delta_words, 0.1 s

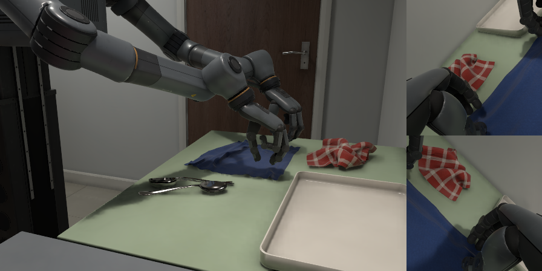R 147 285 868, -2 100 0, 98 2 -20, 20, tips 17 28 123, 25 66 124, 6 65 125, -13 41 66. L 226 285 1055, -2 100 0, -79 -1 61, 21, tips 17 -27 123, 25 -65 125, 6 -65 124, -13 -40 65. Base. Camera 333, 0 26 97, 100 0 0

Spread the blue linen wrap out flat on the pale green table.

R left 30 up 31 away 2 tipaway 1 ccw 3 tipleft 3 open 7t500496500i500503500m500504500r500500500 L left 23 up 31 away 19 tipaway 1 cw 2 tipleft 3 open 6t500503501i500496500m500497501r500500501 B500500500
